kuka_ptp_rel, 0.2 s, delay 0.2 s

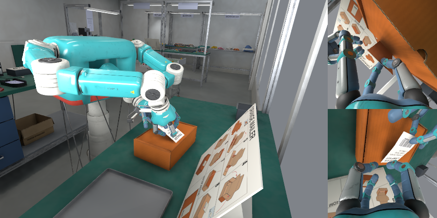R joints 81 37 -69 60 112 -73 -32, 583 -102 146, -5 50 -86, 41 80 44, 30, tips 0 -22 124, 22 0 123, 0 22 123, -22 0 123. L joints 75 15 -89 104 2 -97 109, 492 -32 125, 93 -8 -35, -35 -5 -93, 0, tips 0 4 122, 84 0 118, 0 -4 123, -81 0 120. Torso joints 410. Base. Camera 929 -616 475, -55 75 -37, 80 60 5

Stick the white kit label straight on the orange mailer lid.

R: GRIP(29.8)
L: PTP_REL {A1 -0.52, A2 -0.33, A3 -0.40, A4 -0.30, A5 -0.56, A6 -0.03, A7 0.24}
L: GRIP(0.3)
